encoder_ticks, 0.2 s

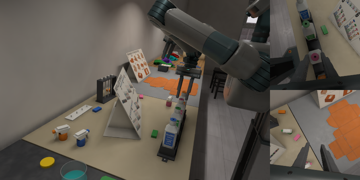R joints 116 59 -96 125 -89 100 -78, 531 -349 328, 27 -20 -94, -61 -79 0, 37. L joints 115 -1 -108 130 -71 78 23, 335 25 188, 4 34 -94, 99 -13 -1, 39. Torso joints 747. Base. Camera 273 996 563, 31 -88 -36, -93 -36 9
3372,2717,952,3474,1031,3181,1156,37,3360,2036,814,3527,1235,2933,2312,39,747,0,0,2048

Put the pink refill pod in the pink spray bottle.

3372,2717,952,3474,1031,3181,1156,37,3360,2036,813,3526,1235,2933,2311,40,747,0,0,2048
